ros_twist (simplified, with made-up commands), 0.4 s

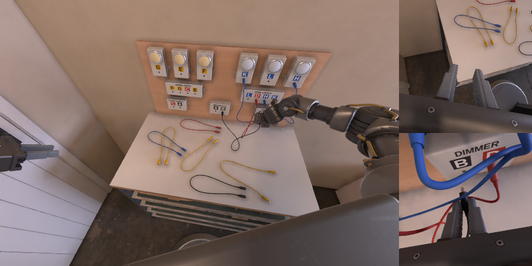R 638 -492 122, 54 -21 -82, -37 -93 0, 11. L 490 389 337, 44 -50 -74, -75 -67 0, 25. Base. Head -13 50. Camera 126 -17 744, 63 -14 -77, -22 -98 0

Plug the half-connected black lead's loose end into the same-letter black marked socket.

right_twist: {linear: {x: 0.011, y: -0.001, z: -0.003}, angular: {x: 0.00, y: 0.00, z: 0.00}}
right_gripper: {position: 0.000}
left_twist: {linear: {x: 0.000, y: 0.000, z: 0.000}, angular: {x: 0.00, y: 0.00, z: 0.00}}
left_gripper: {position: 0.025}
cmd_vel: {linear: {x: 0.000, y: 0.000}, angular: {z: 0.000}}
head: {pan: 0.00, tilt: 0.00}
